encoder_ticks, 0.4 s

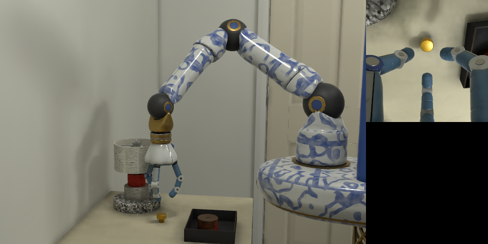R joints 16 51 49 106 -52 48 -95, 485 159 86, 0 0 -100, -91 42 0, 44, tips 0 -30 147, 26 15 147, -26 15 147. Torso joints 567. Base. Camera -10 1356 489, 33 -93 -15, -94 -34 0
2226,2633,2601,3256,1457,2594,970,44,0,-30,147,26,15,147,-26,15,147,567,0,0,2048

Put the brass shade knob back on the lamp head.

2213,2652,2577,3258,1433,2567,986,44,0,-30,147,26,14,147,-26,15,147,567,0,0,2048
